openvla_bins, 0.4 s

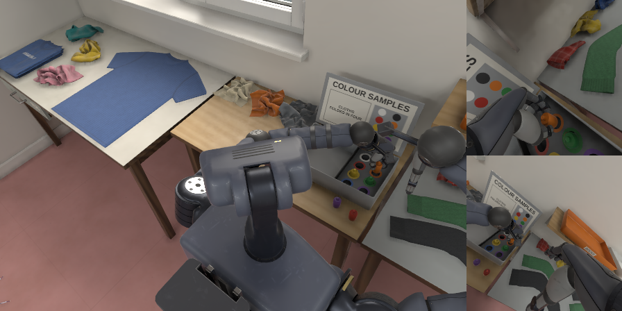R 443 41 776, 11 66 74, 64 -62 45, 96, tips 15 -12 123, 21 106 124, 4 106 125, -13 107 122, -28 104 102. L 501 31 1128, 11 66 74, -88 41 -23, 18, tips 14 -27 125, 25 -61 126, 6 -60 125, -10 -43 56, -22 -42 51. Base. Camera 1006, -11 -66 -75

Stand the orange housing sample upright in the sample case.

128 128 128 128 128 128 255 128 128 128 128 128 128 128 128 128 128 128 128 128 128 128 129 130 131 128 127 127 9 128 128 128 128 128 128 128 128 128 128 128 128 128 128 128 128 128 128
